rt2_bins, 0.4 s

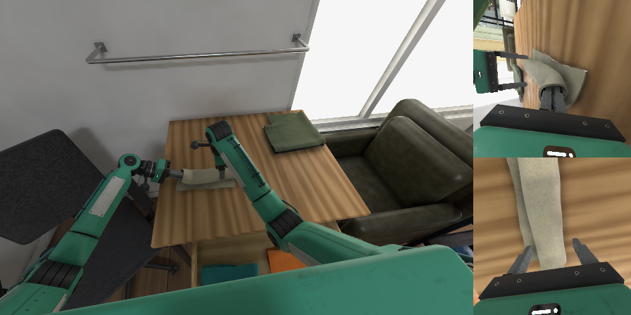R 620 -15 855, 6 3 -100, 100 4 6, 84. L 613 141 836, 0 -86 -51, 8 51 -86, 4. Base. Head -9 49. Camera 133 -10 1475, 65 -10 -75, -15 -99 0

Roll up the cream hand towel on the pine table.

0 127 131 111 123 132 121 61 128 128 128 128 128 128 250 128 128 128 128 128
